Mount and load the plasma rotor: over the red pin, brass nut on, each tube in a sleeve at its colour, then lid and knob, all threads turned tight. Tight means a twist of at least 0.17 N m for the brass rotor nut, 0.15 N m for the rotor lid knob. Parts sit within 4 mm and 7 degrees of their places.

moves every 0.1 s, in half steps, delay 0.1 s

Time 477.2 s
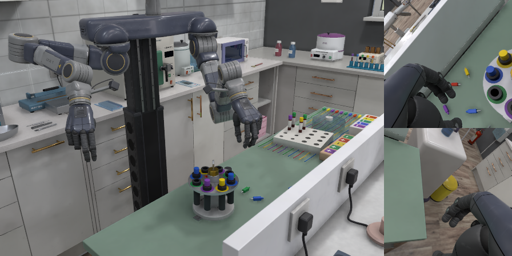C522 R426606474500600500523500403045t515517624i524577625m507577626r490540566l479539560e357542547 L545616513500600500454500589030t515476625i524431625m506431626r490460566l479460559e530619592

L572510578
L574510578502498500500
L574510578
L572510578
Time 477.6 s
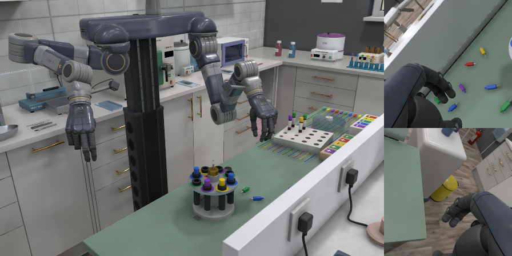C522 R426606474500600500523500403045t515517624i524577625m507577626r490540566l479539560e357542547 L562618529500600500453500588030t515476625i524431625m506431626r490460566l479460559e533623602

L570510578500498500500
L568510580
L567510584
L563510587500498498500
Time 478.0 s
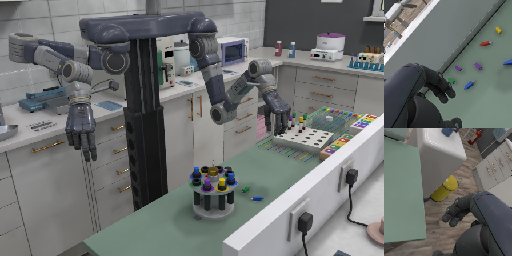C522 R426606474500600500523500403045t515517624i524577625m507577626r490540566l479539560e357542547 L577621547499600500452500588030t515476625i524431625m506431626r490460566l479460559e533626610

L561510587
L557510590
L554510592502498500500
L550510595
